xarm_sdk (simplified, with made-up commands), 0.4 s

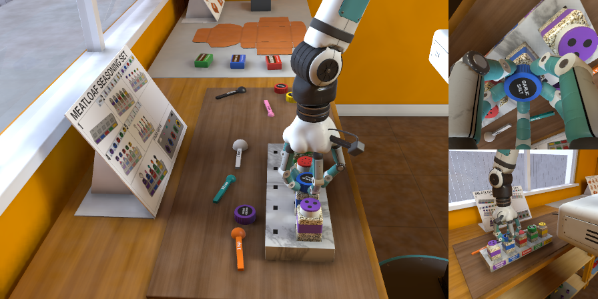R 456 186 121, 0 0 -100, 99 -10 0, 40, tips 0 -28 146, 26 -8 146, 17 22 146, -16 23 146, -27 -9 146. Base. Camera 539 927 660, 10 -84 -53, -100 -9 -4
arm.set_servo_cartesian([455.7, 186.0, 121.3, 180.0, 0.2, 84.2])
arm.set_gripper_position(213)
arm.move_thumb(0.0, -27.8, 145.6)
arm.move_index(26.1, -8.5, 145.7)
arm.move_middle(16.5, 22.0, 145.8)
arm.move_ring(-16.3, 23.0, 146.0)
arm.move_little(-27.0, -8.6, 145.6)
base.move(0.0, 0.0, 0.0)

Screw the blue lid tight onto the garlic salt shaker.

arm.set_servo_cartesian([455.3, 185.3, 119.0, 180.0, -0.2, 35.7])
arm.set_gripper_position(135)
arm.move_thumb(0.0, -16.3, 140.8)
arm.move_index(12.0, -2.5, 138.8)
arm.move_middle(7.2, 9.9, 139.5)
arm.move_ring(-7.4, 8.0, 138.0)
arm.move_little(-12.1, -3.6, 138.6)
base.move(-0.2, 0.0, 0.0)
